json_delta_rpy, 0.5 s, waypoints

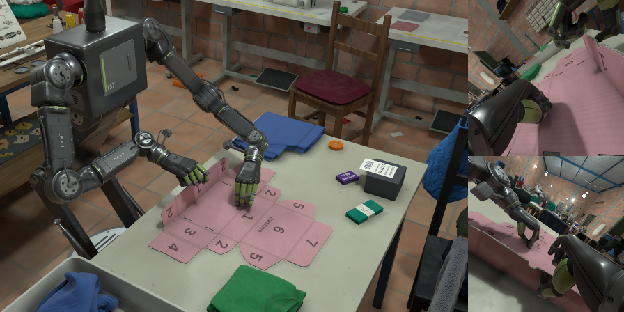R 411 -30 72, 43 13 -90, 90 5 44, 27, tips 14 18 106, 16 77 107, 6 44 74, -10 40 66, -21 39 60. L 533 32 13, 9 -40 -91, -26 88 -41, 0, tips 15 -50 121, 20 -55 127, 4 -49 122, -12 -51 122, -27 -88 110. Base. Camera 1168 -1151 1059, -41 73 -54, 87 50 2

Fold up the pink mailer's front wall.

{"right": {"position": {"x": -7.1, "y": 0.0, "z": 28.9}, "rotation": {"roll": -1.5, "pitch": 0.4, "yaw": 1.1}, "grip": 0.29, "thumb": {"thumb_x": 1.6, "thumb_y": -1.1, "thumb_z": 0.0}, "index": {"index_x": 0.0, "index_y": 0.1, "index_z": 0.0}, "middle": {"middle_x": 0.0, "middle_y": 0.0, "middle_z": -0.6}, "ring": {"ring_x": 0.0, "ring_y": 0.0, "ring_z": -0.8}, "little": {"little_x": 0.0, "little_y": 0.7, "little_z": 0.9}}, "left": {"position": {"x": -9.3, "y": 1.7, "z": -20.5}, "rotation": {"roll": 0.8, "pitch": 2.1, "yaw": 0.5}, "thumb": {"thumb_x": 4.0, "thumb_y": -18.5, "thumb_z": -10.5}, "index": {"index_x": -0.9, "index_y": 20.1, "index_z": -8.6}, "middle": {"middle_x": 0.3, "middle_y": 6.2, "middle_z": -1.0}, "ring": {"ring_x": -0.1, "ring_y": -0.8, "ring_z": 0.1}, "little": {"little_x": 0.4, "little_y": -1.2, "little_z": 0.0}}, "base": {"forward": 0.0, "left": 0.4, "turn_left": 0.0}}
